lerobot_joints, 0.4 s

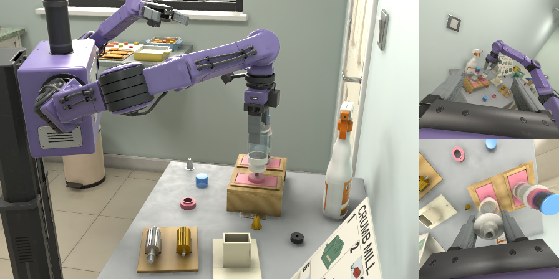R joints 128 52 61 88 73 114 -158, 538 -318 198, 1 -1 -100, 50 87 0, 50. L joints 158 99 60 141 125 41 -16, 367 146 403, 45 -89 -7, -86 -46 21, 94. Torso joints 753. Base. Camera 264 -1373 662, 13 91 -40, 99 -15 0
{"right_j1.pos": 127.7, "right_j2.pos": 52.5, "right_j3.pos": 61.4, "right_j4.pos": 87.5, "right_j5.pos": 73.5, "right_j6.pos": 114.3, "right_j7.pos": -157.8, "right_grip.pos": 54, "left_j1.pos": 158.2, "left_j2.pos": 99.3, "left_j3.pos": 59.9, "left_j4.pos": 141.0, "left_j5.pos": 125.0, "left_j6.pos": 41.3, "left_j7.pos": -15.6, "left_grip.pos": 100, "t1.pos": 753.1, "forward.pos": 0.0, "left.pos": 0.0, "turn_left.pos": 0.0}

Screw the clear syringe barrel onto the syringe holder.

{"right_j1.pos": 124.6, "right_j2.pos": 53.9, "right_j3.pos": 61.3, "right_j4.pos": 89.9, "right_j5.pos": 73.5, "right_j6.pos": 110.0, "right_j7.pos": -156.4, "right_grip.pos": 50, "left_j1.pos": 158.2, "left_j2.pos": 99.3, "left_j3.pos": 60.0, "left_j4.pos": 141.0, "left_j5.pos": 124.9, "left_j6.pos": 41.3, "left_j7.pos": -15.6, "left_grip.pos": 100, "t1.pos": 753.1, "forward.pos": 0.1, "left.pos": 0.0, "turn_left.pos": 0.0}
